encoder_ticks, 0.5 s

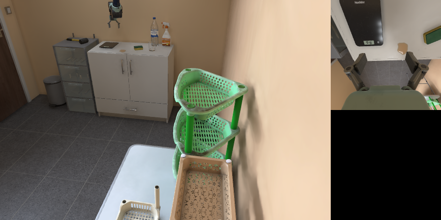R joints -28 20 83 0 -102 28, 403 218 220, 0 0 -100, 0 -100 0, 96. Torso joints 553. Base. Camera -2172 -802 804, 84 15 -52, 17 -99 0
1725,2272,2989,2048,884,2371,96,553,0,0,2048

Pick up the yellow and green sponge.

1739,2251,3003,2040,894,2397,96,553,0,0,2048
